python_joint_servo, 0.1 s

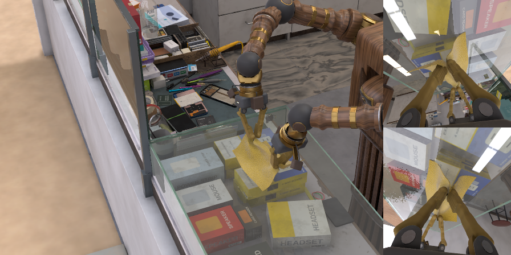R joints 115 14 67 73 -53 -64 -45, 552 0 203, 7 35 -94, -99 -6 -10, 2. L joints 125 32 53 87 -48 -59 -50, 543 143 203, 12 -34 -93, 99 7 10, 2. Torso joints 319. Camera 1174 1350 1365, -24 -76 -61, -94 34 -5
right.servo_j([2.006, 0.247, 1.171, 1.274, -0.918, -1.112, -0.792])
right.gripper.move(0.002)
left.servo_j([2.187, 0.562, 0.928, 1.523, -0.840, -1.022, -0.869])
left.gripper.move(0.002)
torso.move(0.319)

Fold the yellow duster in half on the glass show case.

right.servo_j([2.046, 0.209, 1.173, 1.165, -0.965, -1.068, -0.858])
right.gripper.move(0.000)
left.servo_j([2.219, 0.530, 0.938, 1.430, -0.893, -0.976, -0.917])
left.gripper.move(0.000)
